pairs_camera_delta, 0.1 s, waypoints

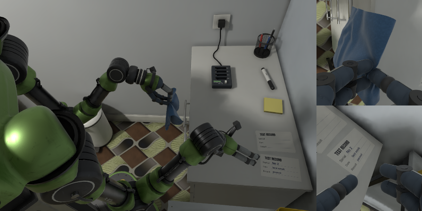R 316 171 817, 86 41 30, 21 26 -94, 27, tips 0 -23 145, 12 21 146, -12 21 147. L 36 -23 974, 56 55 62, 81 -23 -54, 0, tips 0 8 145, 12 -5 147, -12 -5 147. Camera 1480, -11 -58 -81

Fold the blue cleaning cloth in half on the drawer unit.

R: position x=+0 y=+0 z=+0 rotation rx=+0.3 ry=+0.2 rz=+0.0 grip=-1 thumb thumb_x=+0 thumb_y=+0 thumb_z=+0 index index_x=+0 index_y=+0 index_z=+0 middle middle_x=+0 middle_y=+0 middle_z=+0 | L: position x=+4 y=+22 z=+30 thumb thumb_x=+0 thumb_y=-11 thumb_z=-5 index index_x=+0 index_y=+8 index_z=-4 middle middle_x=+0 middle_y=+8 middle_z=-3
